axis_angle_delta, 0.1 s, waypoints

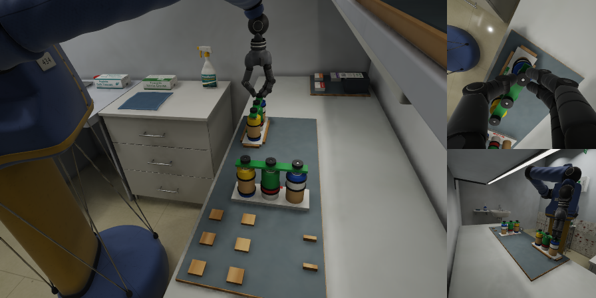R 841 124 167, -1 0 -100, 100 6 -1, 16, tips 0 -19 176, 15 17 177, -15 21 178. Camera 560 -896 600, 9 82 -56, 98 -16 -8

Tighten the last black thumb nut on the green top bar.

position: 0.0 -0.2 -0.3; rotation: 0.01 0.01 -1.00 4.5; gripper: 0.2; thumb: 0.0 2.1 -0.9; index: 0.0 -1.4 -0.5; middle: 0.0 -2.1 -0.9
